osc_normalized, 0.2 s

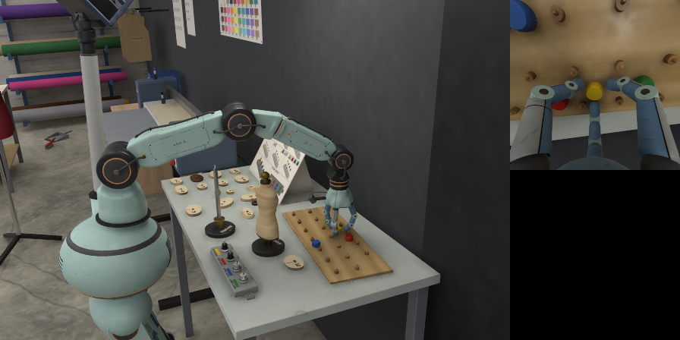R 655 -151 26, 0 0 -100, 70 72 0, 40, tips 0 -28 147, 25 14 146, -24 14 146. Base. Camera -75 -1384 782, 32 88 -35, 93 -35 -5

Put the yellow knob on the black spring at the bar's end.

[0.000, 0.000, 0.000, 0.000, 0.000, 0.000, 0.57, 0.000, 0.037, 0.000, -0.019, -0.013, 0.007, 0.028, -0.015, 0.006, 0.000, 0.000, 0.000]
